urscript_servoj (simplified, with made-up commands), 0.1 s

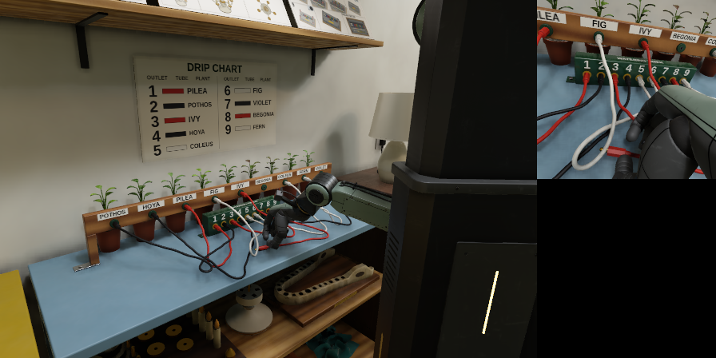R joints -61 -21 121 -14 -59 57, 277 352 802, -10 39 -91, 96 26 0, 10, tips 22 35 129, 23 77 130, 8 53 89, -13 48 80. Torso joints 655. Base. Camera -625 328 1263, 96 2 -28, 3 -100 1
servoj([-1.0718, -0.3598, 2.1176, -0.2398, -1.0368, 0.9942])
rq_move(232)
set_thumb([0.022, 0.035, 0.129])
set_index([0.023, 0.077, 0.130])
set_middle([0.008, 0.053, 0.089])
set_ring([-0.013, 0.048, 0.080])
set_torso([0.655])
set_base([0.000, 0.000, 0.0000])

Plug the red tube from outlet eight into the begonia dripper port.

servoj([-1.0350, -0.3488, 2.0620, -0.1613, -0.9656, 0.8827])
rq_move(231)
set_index([0.024, 0.078, 0.131])
set_middle([0.008, 0.052, 0.089])
set_ring([-0.013, 0.048, 0.081])
